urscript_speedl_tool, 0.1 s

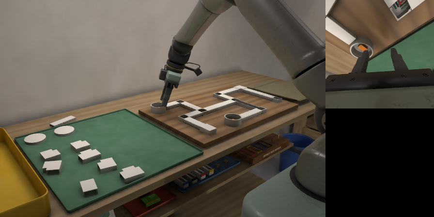R 7 390 1073, -29 96 -2, 5 0 -100, 49. Camera 477, 0 37 93, 100 -1 0

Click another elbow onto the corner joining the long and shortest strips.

speedl(in_tool([-0.185, 0.135, 0.049, -0.09, 0.24, -0.45]), a=5)
rq_move(141)
